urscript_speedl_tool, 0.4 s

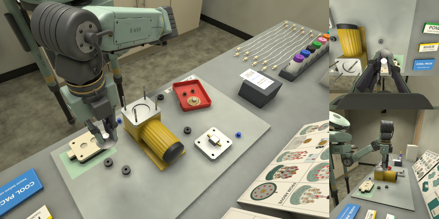R -132 378 267, 0 100 0, -76 0 -65, 16. Base. Camera 574, 1 74 67, 100 -2 0

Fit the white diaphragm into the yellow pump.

speedl(in_tool([-0.107, -0.216, -0.057, 0.00, 0.00, 0.00]), a=5)
rq_move(235)
set_base([0.000, 0.000, 0.000])
